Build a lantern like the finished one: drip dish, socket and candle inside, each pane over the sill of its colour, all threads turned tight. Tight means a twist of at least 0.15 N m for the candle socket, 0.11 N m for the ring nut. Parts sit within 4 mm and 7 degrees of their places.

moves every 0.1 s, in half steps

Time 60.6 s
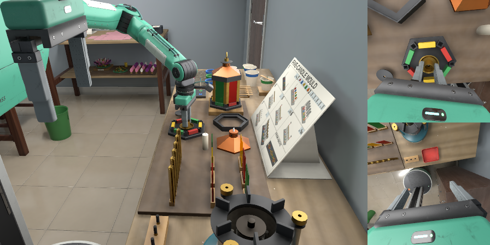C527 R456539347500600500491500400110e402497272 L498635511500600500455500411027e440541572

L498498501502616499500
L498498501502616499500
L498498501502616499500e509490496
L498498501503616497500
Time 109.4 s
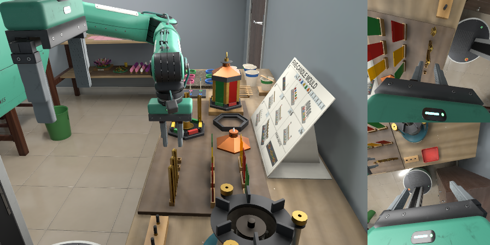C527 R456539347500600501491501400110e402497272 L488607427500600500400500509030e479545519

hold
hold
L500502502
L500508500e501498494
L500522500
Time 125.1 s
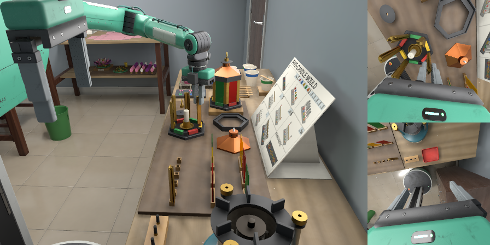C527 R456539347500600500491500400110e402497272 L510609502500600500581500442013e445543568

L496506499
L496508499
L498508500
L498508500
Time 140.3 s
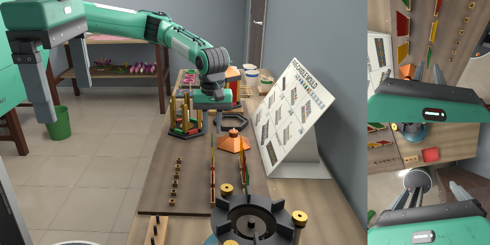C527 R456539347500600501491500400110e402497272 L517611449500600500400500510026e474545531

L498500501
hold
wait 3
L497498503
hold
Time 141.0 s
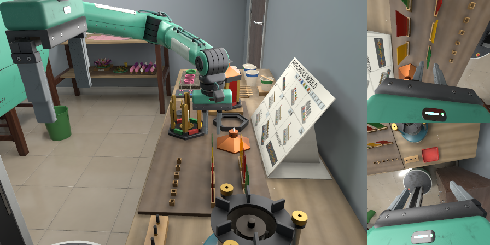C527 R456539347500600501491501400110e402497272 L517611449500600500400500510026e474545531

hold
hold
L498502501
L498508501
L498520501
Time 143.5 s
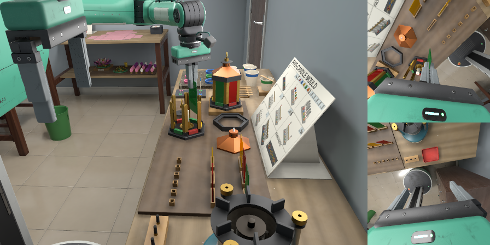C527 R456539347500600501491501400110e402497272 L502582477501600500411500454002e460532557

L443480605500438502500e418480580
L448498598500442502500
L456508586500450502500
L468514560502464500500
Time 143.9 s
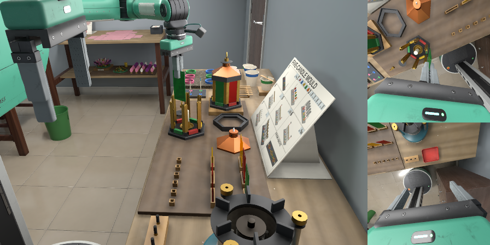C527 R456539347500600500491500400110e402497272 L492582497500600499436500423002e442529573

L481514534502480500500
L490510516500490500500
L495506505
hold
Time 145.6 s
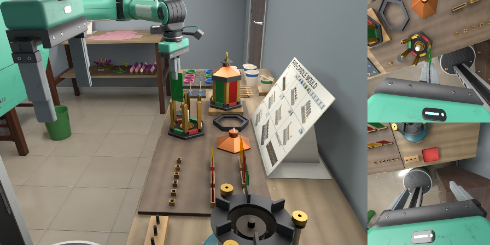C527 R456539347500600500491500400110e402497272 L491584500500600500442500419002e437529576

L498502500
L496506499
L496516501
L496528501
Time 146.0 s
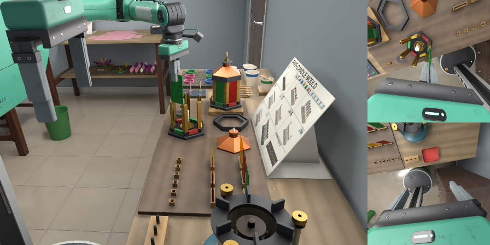C527 R456539347500600500491500400110e402497272 L490587500500600500442500419002e437530576

L498544500
L498556500
L500564500
L500568500
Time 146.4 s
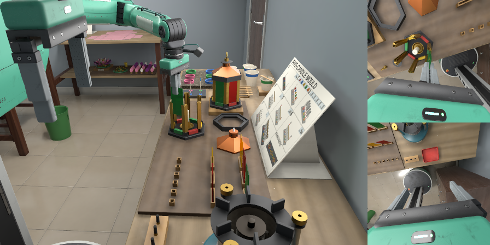C527 R456539347500600500491500400110e402497272 L490600500500600500442500419002e437534576

L498566500
L498560500
L498548501
L498534500e505508495
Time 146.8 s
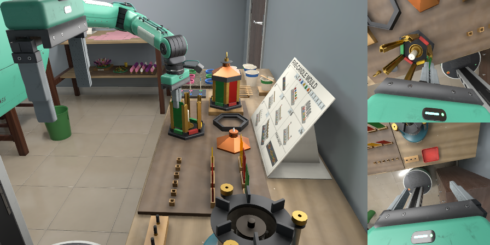C527 R456539347500600500491500400110e402497272 L490612500500600500442500419002e437539575

L498520500e505502497
L500508500
hold
hold
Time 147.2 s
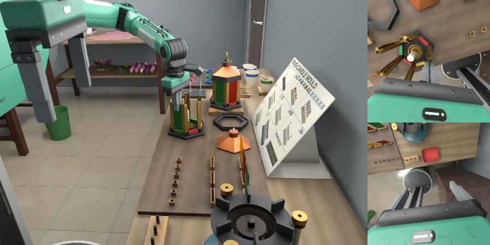C527 R456539347500600500491500400110e402497272 L490614500500600500442500419002e438539574

L498500500500500500516
hold
hold
hold
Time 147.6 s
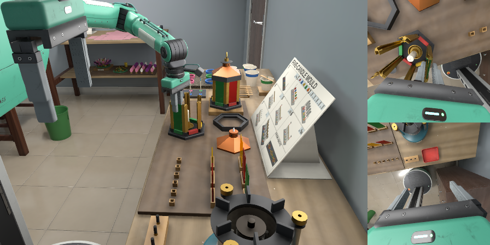C527 R456539347500600500491500400110e402497272 L490614500500600500441500419018e438539574

L498496501
L498488501
L498478500
L498456500
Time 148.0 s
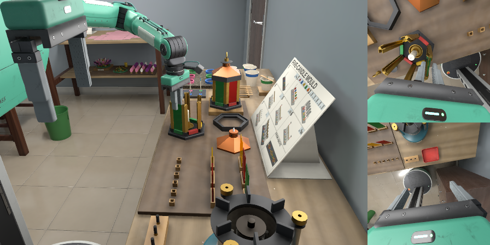C527 R456539347500600500491500400110e402497272 L490611500500600500442500419018e438538574

L499440496500502500506
L503448478500510500500
L511468457500518500500
L524484428500530500500
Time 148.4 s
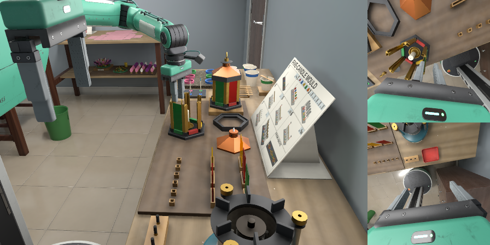C527 R456539347500600500491500400110e402497272 L492601493500600500434500425024e441537572

L532494405500540500500e583512434
L536498391500546500500
L538496384500548500500
L538498384500548498500
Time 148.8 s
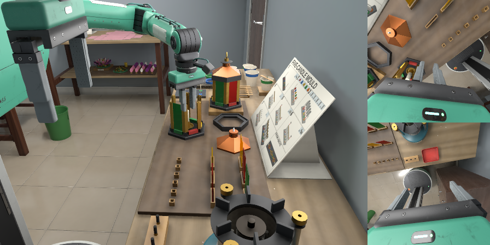C527 R456539347500600500491500400110e402497272 L501601469499600500412499452024e459540556

L538498382500550498500
L538498384500550500500e571502392
L538500384500550500500e562498392
L536508391499546498500e549506395
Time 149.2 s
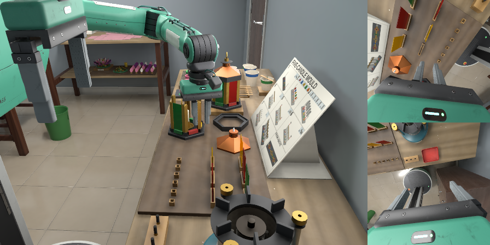C527 R456539347500600500491500400110e402497272 L510602444499600501401499488024e475541533

L533520403499542498500e537512402
L524534428499532498500e524516421
L516542454500520500500
L507534481498508500500
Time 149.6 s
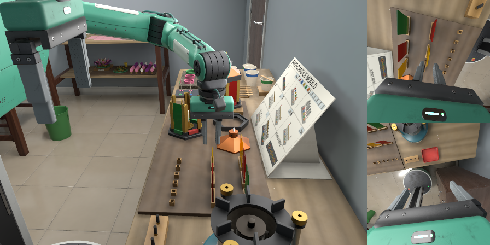C527 R456539347500600501491501400110e402497272 L515609429499600501400499509024e480544516

L501522496499502498500
hold
L498500501500500500500
hold
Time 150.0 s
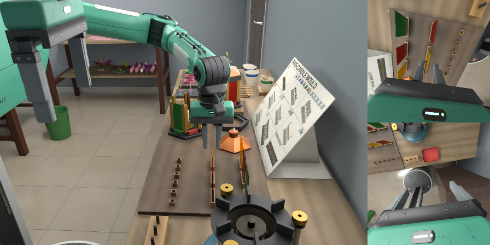C527 R456539347500600501491500400110e402497272 L515611429500600500400500510024e480545515

hold
hold
hold
L499498506
hold
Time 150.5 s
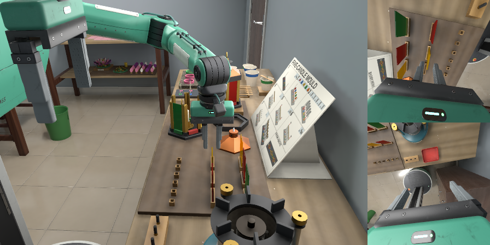C527 R456539347500600501491501400110e402497272 L515611429500600500400500510024e480545515

hold
hold
L497502503
L499508504
L499518504
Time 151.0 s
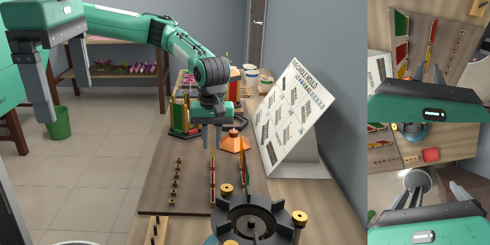C527 R456539347500600501491501400110e402497272 L515612429500600500400500509024e480546515

L499528504
L500534502
L498532501
L498522501
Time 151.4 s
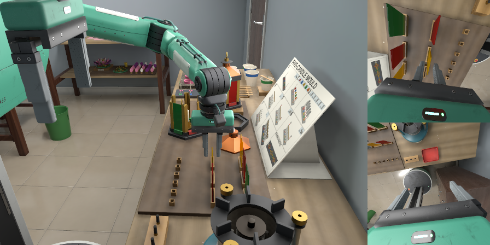C527 R456539347500600501491501400110e402497272 L515619429500600500400500510024e479549514

L498512501498502500476
hold
hold
hold
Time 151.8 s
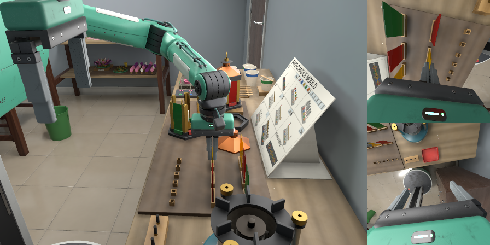C527 R456539347500600501491501400110e402497272 L515621429500600500401500510002e479550514

hold
L497490503
L497480503
L497456503
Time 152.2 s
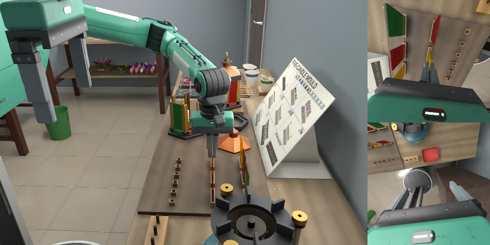C527 R456539347500600501491501400110e402497272 L515618430500600500401500510002e479549515

L496434509e508464508
L494416525
L495404546
L496400573
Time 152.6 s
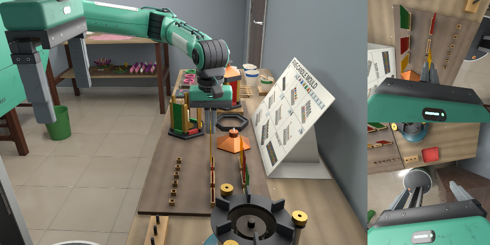C527 R456539347500600501491501400110e402497272 L515600436500600499401500510002e479541521

L496402596
L492412612
L491426617502500500500e459458591
L492450620e450468591
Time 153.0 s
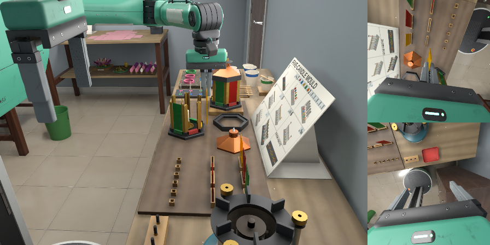C527 R456539347500600501491501400110e402497272 L514582460500600500401500510002e472531541

L493476618e446484583
L494492620e441490580
L495496618
L493498618
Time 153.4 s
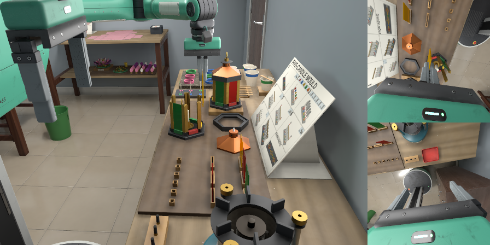C527 R456539347500600501491501400110e402497272 L513580486500600500401500510002e459528558

L493500616
L494504604
L494508587
L496512559
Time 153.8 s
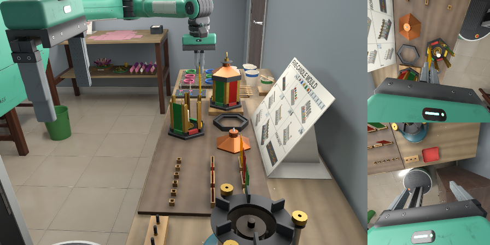C527 R456539347500600500491500400110e402497272 L512582507500600500401500510002e446528571

L497514534
L498510516
L499504504
L498500500
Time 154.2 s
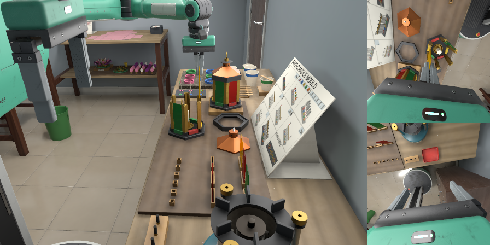C527 R456539347500600500491500400110e402497272 L512584510500600500401500510002e443529572

hold
hold
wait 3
L497498495
hold
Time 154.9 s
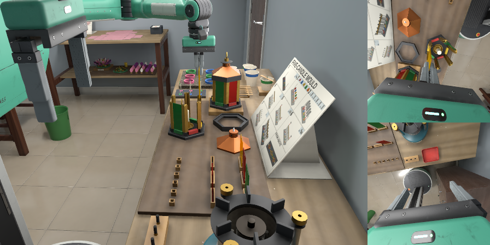C527 R456539347500600500491500400110e402497272 L512584509500600500401500510002e443529572

hold
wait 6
L498500501
L500506502
L500516502
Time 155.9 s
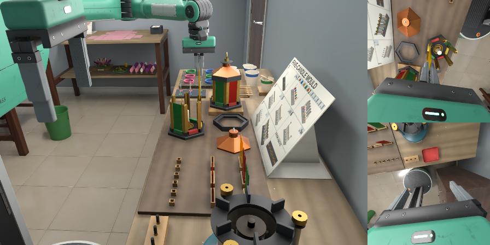C527 R456539347500600500491500400110e402497272 L512585510500600500401500510002e443529572

L500528502500502498500e500502500
L498544500
L498554500
L498564500
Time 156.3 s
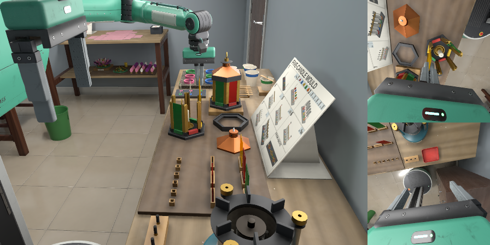C527 R456539347500600500491500400110e402497272 L512596510500600500401500511002e443531572

L500570500
L500566500
L498560500
L498550500
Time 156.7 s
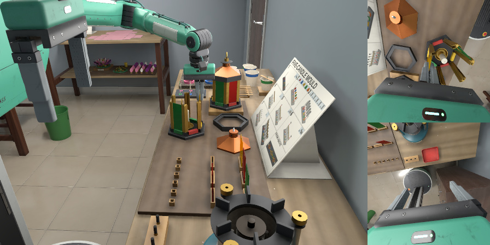C527 R456539347500600500491500400110e402497272 L512610510500600500401500511002e444536571

L498536500
L500518500
L500506500
hold
L498500500
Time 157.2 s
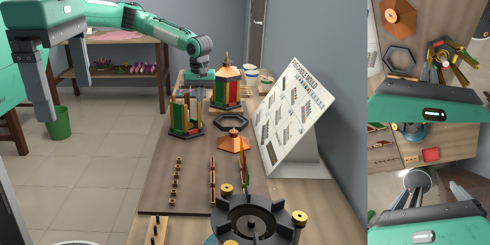C527 R456539347500600500491500400110e402497272 L512614510500600500401500511002e444538570

L498500500498500500500
hold
hold
L498500500500500498516
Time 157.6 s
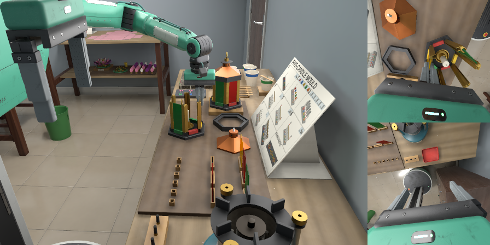C527 R456539347500600500491500400110e402497272 L512614510500600500401500511002e444538570

hold
hold
hold
L498496500
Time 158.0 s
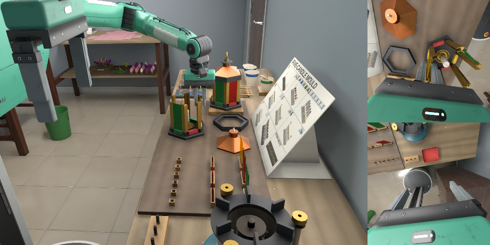C527 R456539347500600500491500400110e402497272 L512614510500600500401500511018e444538570

L498488500
L498476500
L498456500e504480501
L497442495500500500506
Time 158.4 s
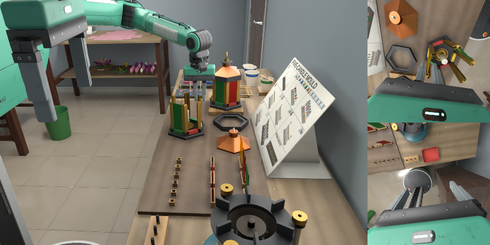C527 R456539347500600500491500400110e402497272 L512607509501600500401501511018e444536571

L497446479
L498464458
L500482428
L500494401
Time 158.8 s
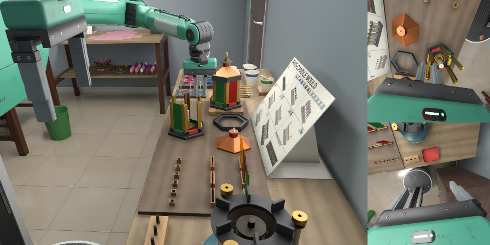C527 R456539347500600500491500400110e402497272 L512601498500600500401500511023e448535568

L500500385e568514437
L500498378e570512429
L498496378e567512424
L498498378e564514417
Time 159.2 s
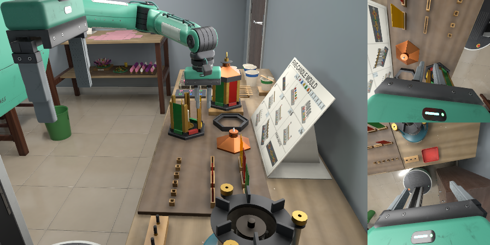C527 R456539347500600500491500400110e402497272 L512601471500600500401500511024e462537553

L499498380e562514408
L499498380500498500500e557514405
L500498378e552512400
L500498378e547508396
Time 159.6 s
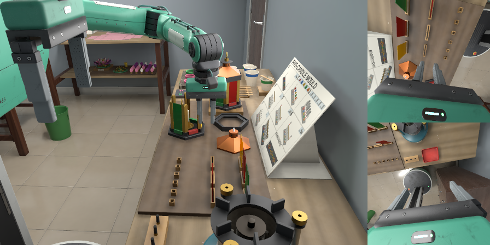C527 R456539347500600500491500400110e402497272 L513601444500600501401500510024e475540532

L499498380498500500500
L499500382
L498510386
L499520397
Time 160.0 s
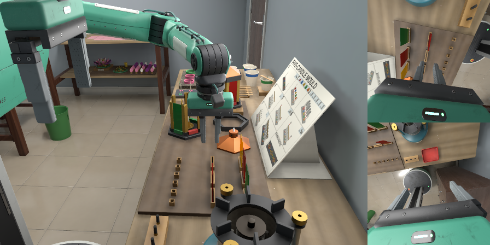C527 R456539347500600500491500400110e402497272 L513603419500600500401500510024e482542509

L500534426
L499542454
L497534479e499514473
L499518496e499506487
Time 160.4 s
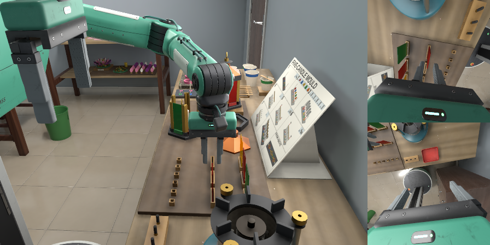C527 R456539347500600501491500400110e402497272 L513610409500600500401500510024e483546497

L500506502e499504496
Le500500498
hold
hold
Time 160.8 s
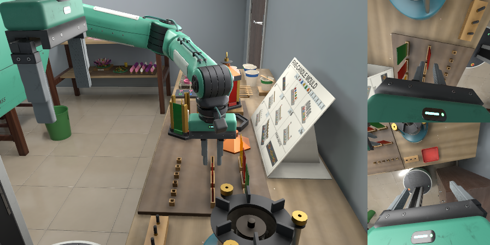C527 R456539347500600501491501400110e402497272 L513611409500600500401500510024e483546497

hold
hold
L499498504
L499498506
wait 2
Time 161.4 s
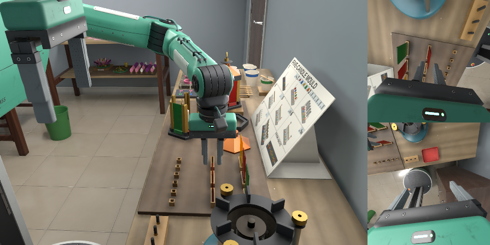C527 R456539347500600501491501400110e402497272 L513611410501600500401501510024e483546498

hold
L498500501
L498506501
L498518501
L498530500
